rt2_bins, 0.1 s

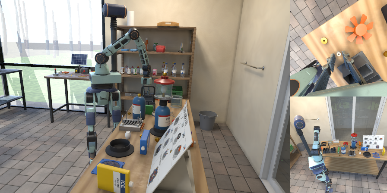R 79 422 48, 1 0 -100, 69 72 1, 29. Base. Camera 1916 -292 573, -90 35 -26, 35 94 3

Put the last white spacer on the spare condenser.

0 128 128 124 128 128 128 202 128 128 128
